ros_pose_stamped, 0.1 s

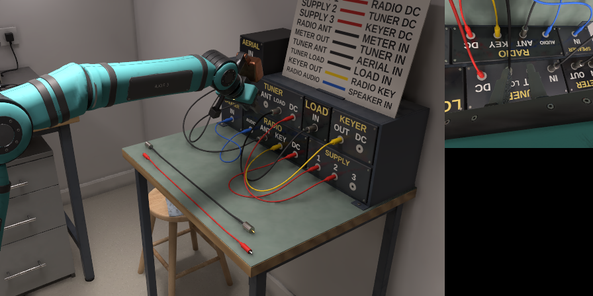R 962 12 183, 72 12 -68, -17 99 -1, 27. Camera 15 -841 688, 62 64 -45, 72 -70 -1
pose: {position: {x: 0.9620, y: 0.0123, z: 0.1826}, orientation: {x: -0.079, y: 0.914, z: 0.029, w: 0.398}}
gripper: {position: 0.0266}

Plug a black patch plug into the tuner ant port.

pose: {position: {x: 0.9326, y: 0.0613, z: 0.1720}, orientation: {x: -0.180, y: 0.899, z: 0.078, w: 0.391}}
